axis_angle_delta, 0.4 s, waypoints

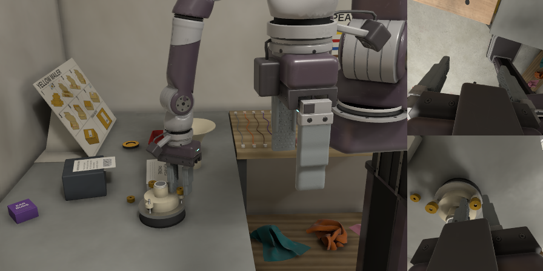R 400 -51 899, 1 0 -100, -86 51 -1, 28. L 277 461 1195, -1 0 -100, 0 -100 0, 94. Base. Camera 416 905 1399, -7 -93 -36, -100 9 -3

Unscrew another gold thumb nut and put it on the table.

right position: 0.0 0.0 0.0; rotation: 0.00 -0.03 1.00 7.7; gripper: 1.5
left position: 0.0 0.0 0.0
